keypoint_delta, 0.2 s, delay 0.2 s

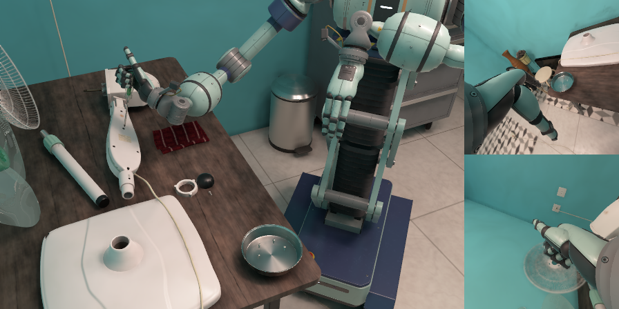R -348 694 1199, -89 -38 -24, -22 -9 97, 0, tips 69 93 80, 22 40 61, 5 38 59, -12 35 54. L 239 684 959, 0 100 0, 37 0 93, 96, tips 15 12 123, 21 -106 124, 4 -106 125, -13 -107 122. Camera 982, 0 64 77, 100 0 0

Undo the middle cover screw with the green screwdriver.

R496495477487510621507515621t495503500i500504496m500505494r499504495 L500500500
